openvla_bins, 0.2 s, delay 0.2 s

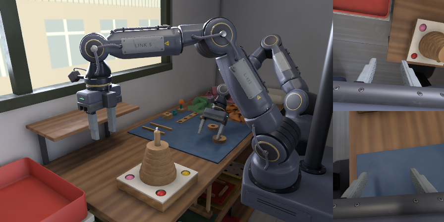R 202 111 1199, -36 92 -14, -77 -21 60, 88. L -171 55 690, 1 94 33, 56 -28 77, 50. Base. Camera 591, 0 -94 -34

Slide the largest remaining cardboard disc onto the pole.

148 129 153 128 128 128 204 128 128 128 128 128 128 115 128 128 128
